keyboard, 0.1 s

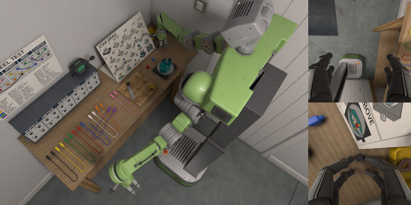R 102 1286 1187, 0 100 0, -45 0 89, 26, tips 18 -21 147, 18 21 147, -18 21 147, -18 -21 147. L -94 1157 166, 0 100 1, -79 -1 62, 126, tips 18 74 147, 18 -74 147, -18 -74 147, -18 74 147. Base. Camera 1309, 4 88 47, 100 -4 0

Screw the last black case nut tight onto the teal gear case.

R> f1
